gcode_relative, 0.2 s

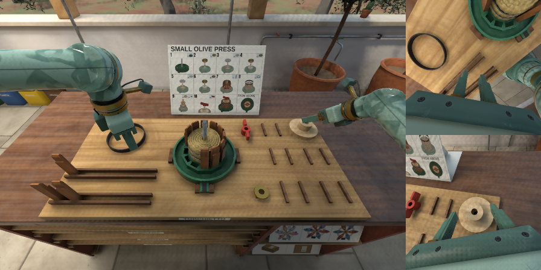R 624 -422 115, 60 25 -76, 38 -92 0, 75. L 439 196 192, 1 0 -100, -86 -51 -1, 26. Base. Head 0 48. Camera 138 0 552, 67 0 -74, 0 -100 0

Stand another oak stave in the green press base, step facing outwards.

T2 G91 G1 X-25.3 Y49.1 Z-5.9 A-0.1 B0.0 C-11.3 S25.7
